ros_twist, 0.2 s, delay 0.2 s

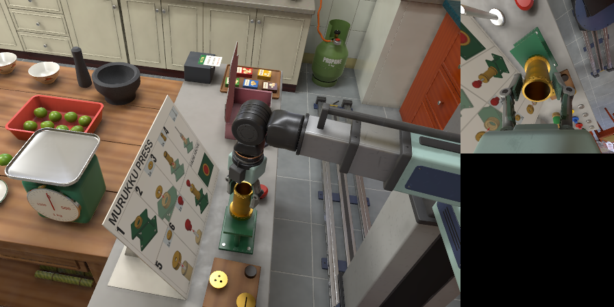R -48 -580 150, 0 0 -100, 50 87 0, 57. Base. Camera 506 -571 826, -71 -6 -70, -14 99 5

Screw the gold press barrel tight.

twist: {linear: {x: 0.000, y: 0.000, z: 0.000}, angular: {x: 0.00, y: 0.00, z: 0.02}}
gripper: {position: 0.018}
cmd_vel: {linear: {x: 0.000, y: 0.000}, angular: {z: 0.00}}
